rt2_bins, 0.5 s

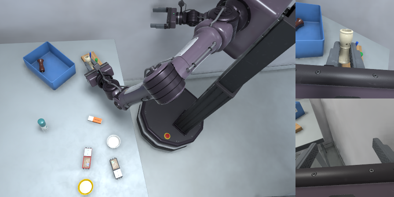R 419 9 118, 79 53 -30, 55 -84 -4, 110. L 427 464 118, 90 -25 -37, -21 -97 16, 19. Camera -1 858 1001, 13 -46 -88, -74 -64 22

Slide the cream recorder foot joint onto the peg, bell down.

0 128 128 128 128 128 128 0 106 101 122 132 63 101 254
